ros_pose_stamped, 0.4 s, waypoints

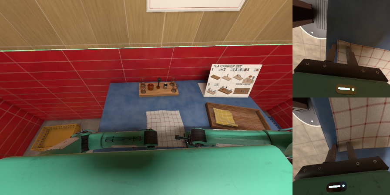R 261 -282 13, 0 0 -100, 100 -1 0, 29. L 264 -36 13, 1 -1 -100, 100 0 1, 30. Base. Camera 127 -5 752, 60 -3 -80, -4 -100 0
right_pose: {position: {x: 0.2610, y: -0.2816, z: 0.0132}, orientation: {x: -0.711, y: -0.703, z: -0.001, w: 0.001}}
right_gripper: {position: 0.0294}
left_pose: {position: {x: 0.2644, y: -0.0364, z: 0.0131}, orientation: {x: 0.708, y: 0.706, z: -0.002, w: 0.008}}
left_gripper: {position: 0.0300}
base: {forward: 0.0000, left: 0.0000, turn_left: 0.000}

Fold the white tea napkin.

right_pose: {position: {x: 0.2611, y: -0.2824, z: 0.0082}, orientation: {x: -0.711, y: -0.703, z: 0.001, w: 0.004}}
right_gripper: {position: 0.0004}
left_pose: {position: {x: 0.2642, y: -0.0360, z: 0.0105}, orientation: {x: 0.708, y: 0.706, z: -0.005, w: 0.005}}
left_gripper: {position: 0.0002}
base: {forward: -0.0002, left: 0.0002, turn_left: 0.000}
